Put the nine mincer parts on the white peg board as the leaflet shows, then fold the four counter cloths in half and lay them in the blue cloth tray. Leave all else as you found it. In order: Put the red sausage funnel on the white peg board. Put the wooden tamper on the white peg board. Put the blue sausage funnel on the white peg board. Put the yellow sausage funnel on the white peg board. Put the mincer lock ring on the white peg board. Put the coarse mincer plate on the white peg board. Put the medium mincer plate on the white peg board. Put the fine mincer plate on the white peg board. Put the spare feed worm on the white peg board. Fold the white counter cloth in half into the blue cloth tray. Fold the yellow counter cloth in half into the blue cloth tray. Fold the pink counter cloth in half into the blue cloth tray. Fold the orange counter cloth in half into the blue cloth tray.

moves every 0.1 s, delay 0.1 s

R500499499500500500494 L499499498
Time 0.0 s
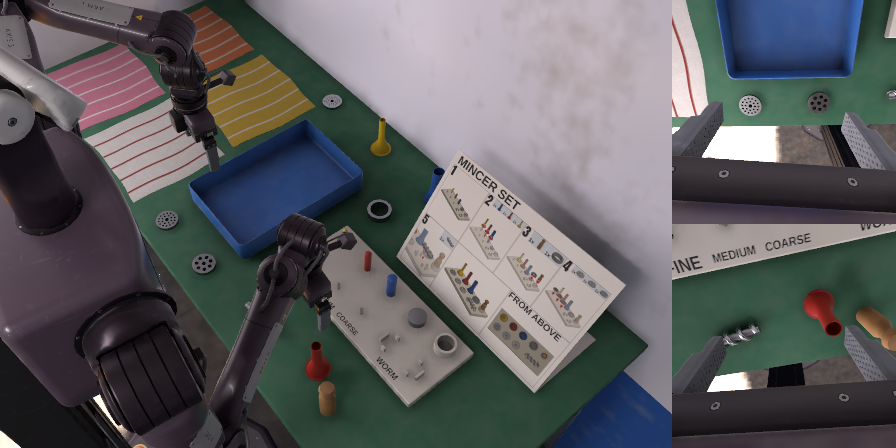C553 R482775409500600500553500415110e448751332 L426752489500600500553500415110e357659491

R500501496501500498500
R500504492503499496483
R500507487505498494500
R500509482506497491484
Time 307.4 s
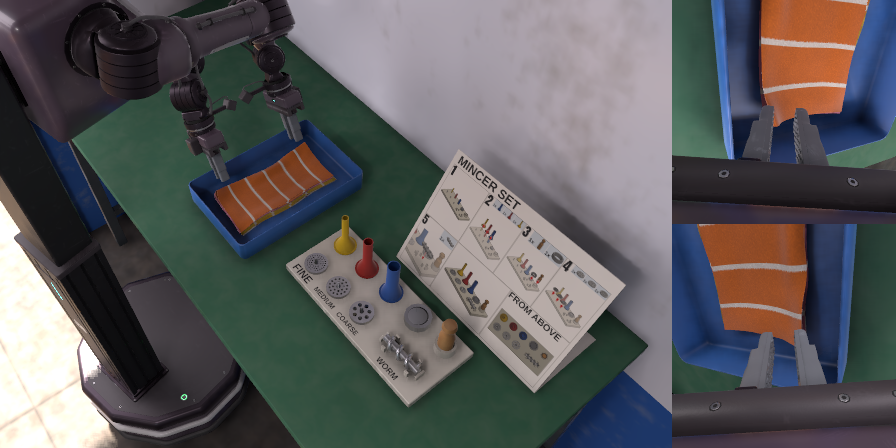C553 R471797543526591467445542572018e463684512 L428797510526591467555458428018e355715581

R493481507500502501500 L491481510
R493482508501503501523 L491483512501502501523e497487511
R493484508502503501500 L491485513502504502500
R494485509502503501517 L490486514503504502522
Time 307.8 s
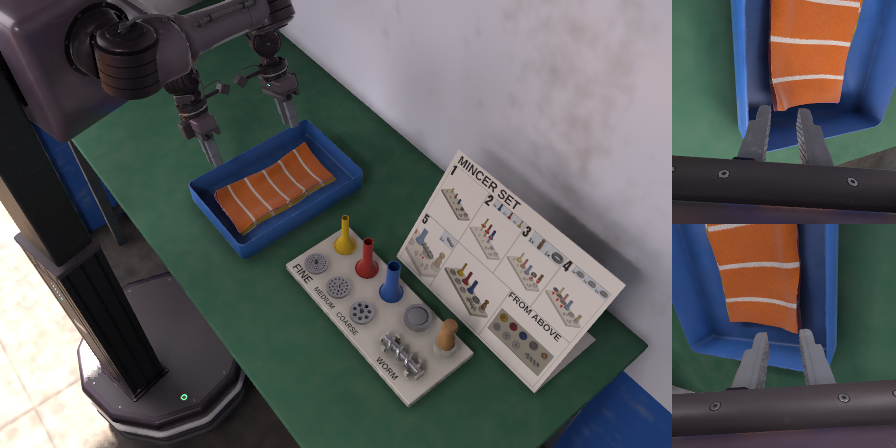C553 R468789546524591467447541574035e464680513 L424789515525591467554459426031e352710586

R494486508502504502500e497489505 L489486514502504502500
R493486508502505502512e496486505 L489486516502504502511
R493486509503504502500e498489504 L489487516503504502500
R493487509503504501511e498491502 L489487515503504502512
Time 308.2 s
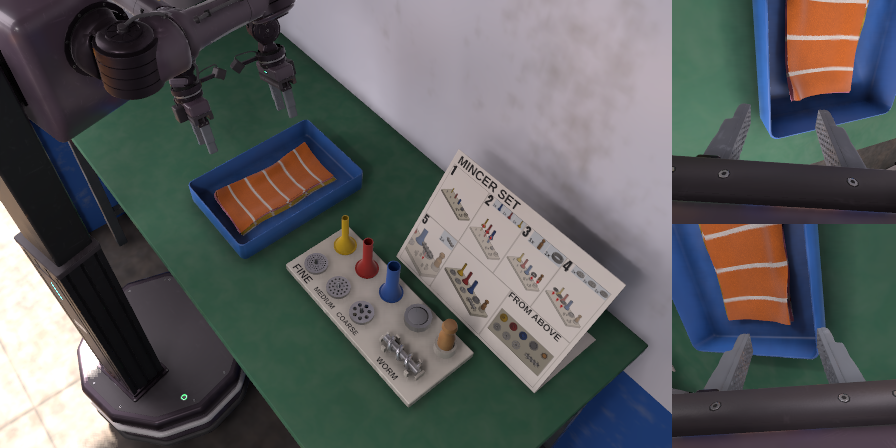C553 R465782551520593469450537579064e463674514 L420782522520593469550463422064e350705591

R494487508503504501500e498491503 L490487515503504501500
R494486508503504502512e498489504 L490487516503505501511
R493486508503505502500 L490487516503505502500
R493487508503504501511 L490487516503504502512
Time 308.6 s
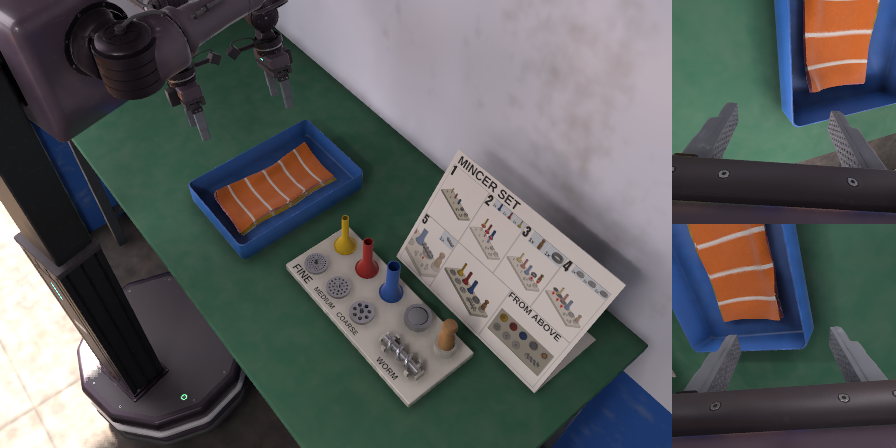C553 R463777555516595472454532583087e464669515 L415777529516595472545468417087e348700595

R493487508503504501500 L490487515503504502500
R494487508503504502512 L490487515503504502511
R494488507502504502500 L491488514503504501500
R495489506502504501500 L492490512502504501500e497485507
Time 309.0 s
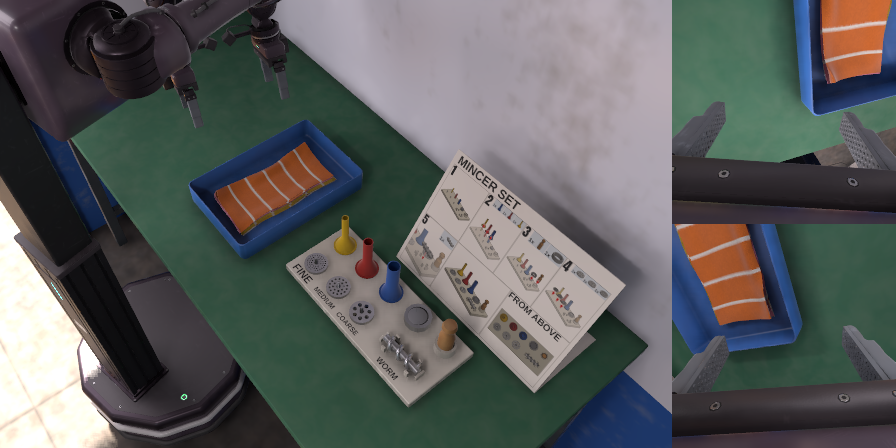C553 R460771559512596475459527587110e464666514 L411771537512596475541473413110e345694598

R496492505e497495503 L494492509502503501500e501482507
R497494503501502500500e496494503 L496494506e500486505
Re497497502 L498497502e500493502
L499499500
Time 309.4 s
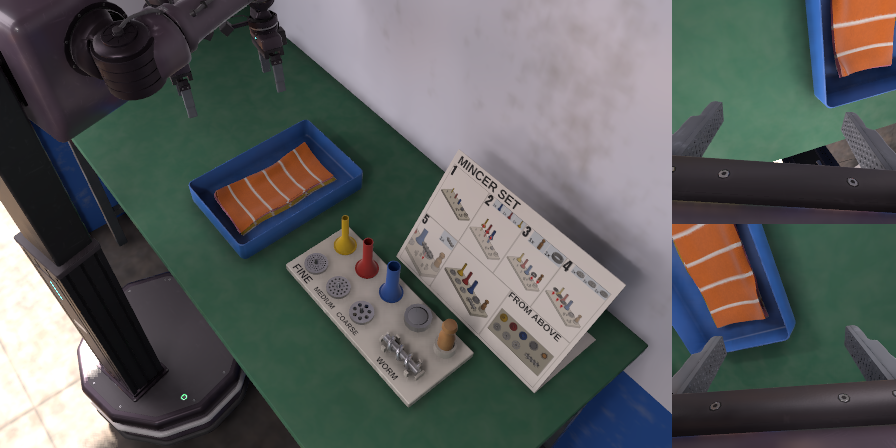C553 R458768562510597477463525590110e464664515 L408767541510597478537476410110e344688600

R499499498
hold
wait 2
R500500498 L500499498
hold
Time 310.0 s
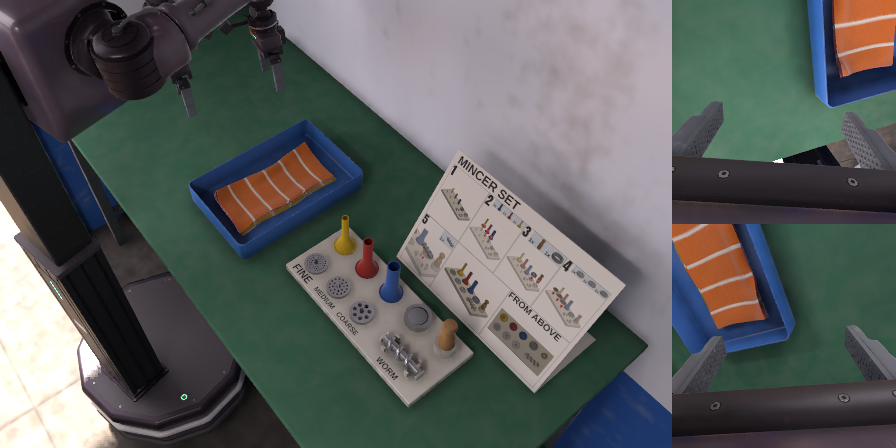C553 R458767562510597477463525590110e463663515 L408767542510597478537476410110e344687601

L500500498
hold
hold
hold
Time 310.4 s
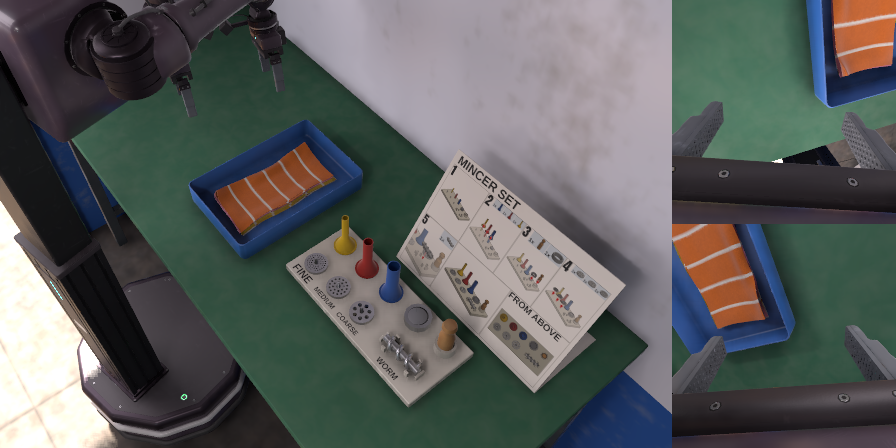C553 R458767562510597477463525590110e463663515 L408767541510597478537476410110e344688600

hold
hold
hold
hold
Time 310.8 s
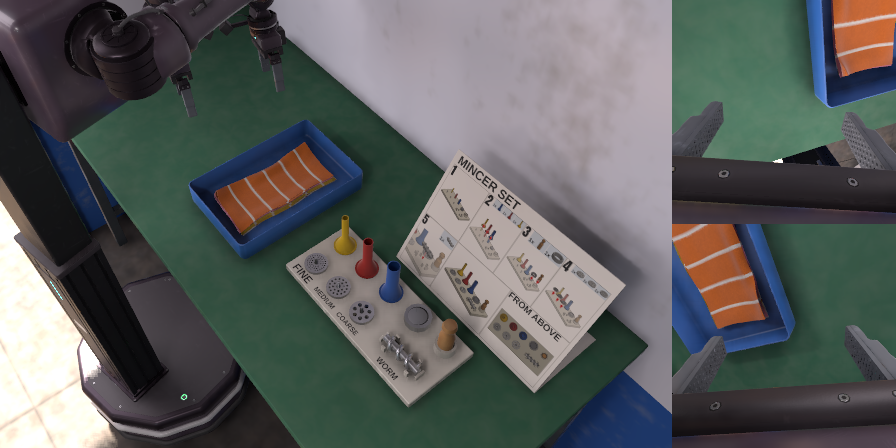C553 R458767562510597477463525590110e463663515 L408767541510597478537476410110e344688600

done
